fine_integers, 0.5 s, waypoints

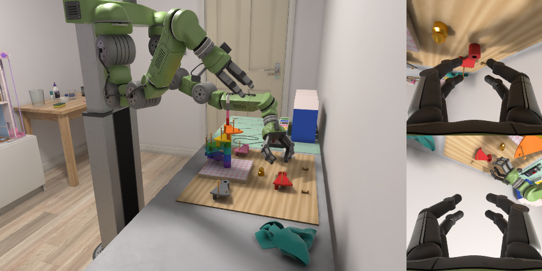R 580 -286 1169, 61 36 -71, -50 86 0, 44, tips 18 -30 146, 18 30 146, -18 29 146, -18 -30 146. L 693 -71 864, 33 -61 -72, 88 47 0, 43, tips 18 30 147, 18 -29 146, -18 -30 147, -18 30 146. Base. Camera 762 -1156 1310, -32 89 -31, 94 33 -1
58048,-28634,116917,-6150,22904,2580,4408,1840,-3024,14650,1842,2984,14650,-1842,2948,14632,-1842,-3028,14640,69282,-7073,86434,12568,20871,-5067,4306,1833,2957,14651,1842,-2949,14646,-1842,-2983,14663,-1842,2967,14649,0,0,0

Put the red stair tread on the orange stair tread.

58074,-28646,116903,-6150,22907,2585,4397,1840,-3034,14696,1842,3019,14642,-1842,2929,14633,-1842,-3047,14640,71202,-10706,82005,12493,20932,-5073,4303,1833,2957,14656,1842,-2948,14671,-1842,-2956,14691,-1842,2965,14674,-1,-11,3
